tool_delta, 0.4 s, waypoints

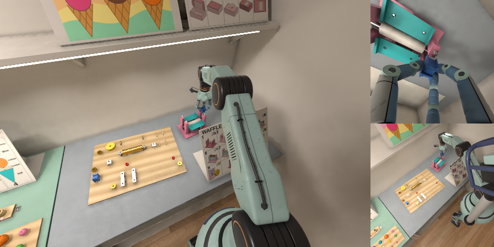R 123 601 711, 6 100 4, 87 -7 48, 18, tips 0 -24 147, 9 9 148, -9 9 147. Base. Camera 754, 0 72 69, 100 0 0

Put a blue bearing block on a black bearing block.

R500499513500500499485t500513495i499493498m501493498 B500500500
